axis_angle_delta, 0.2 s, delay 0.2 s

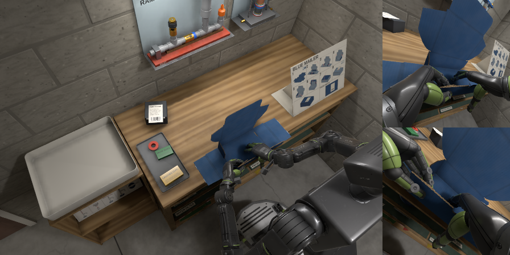R 373 -11 791, 8 0 -100, 99 10 8, 96, tips 15 -13 123, 21 106 124, 3 106 125, -12 107 122, -28 105 102. L 368 78 830, -5 -90 -44, -100 7 -2, 5, tips 15 -38 123, 20 -58 125, 4 -58 125, -12 -58 122, -28 -55 109. Base. Camera 98 551 1990, 43 -28 -86, -53 -85 0

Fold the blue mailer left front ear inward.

right position: -0.2 -1.1 -1.6; rotation: -0.09 0.42 0.90 10.2; gripper: 9.6; thumb: 0.0 0.1 0.0; index: 0.0 0.0 -0.1; middle: 0.4 -0.1 0.3; ring: 0.0 -0.1 0.0; little: 0.0 0.0 0.0
left position: 0.8 3.3 0.0; rotation: 0.32 0.76 0.56 2.3; gripper: 1.0; thumb: 0.0 0.4 0.0; index: 0.0 -0.3 0.0; middle: 0.0 -0.4 0.0; ring: 0.0 -0.4 0.0; little: 0.0 -0.3 0.0
base: 0.0 0.0 0.0
